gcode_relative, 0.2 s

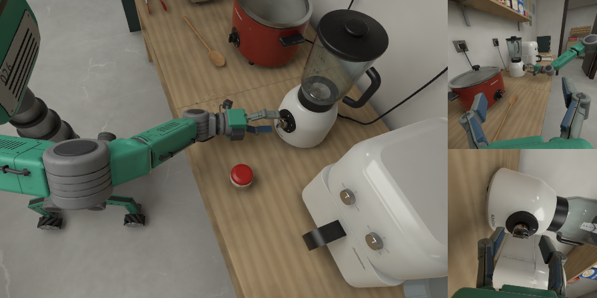R 787 -148 89, 100 7 -7, 7 0 100, 64. L 411 322 279, 68 -73 -7, -72 -68 14, 116. Base. Camera 583 -573 740, 8 46 -88, 100 -5 7

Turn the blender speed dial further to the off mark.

T1 G91 G1 X-40.5 Y-2.9 Z10.9
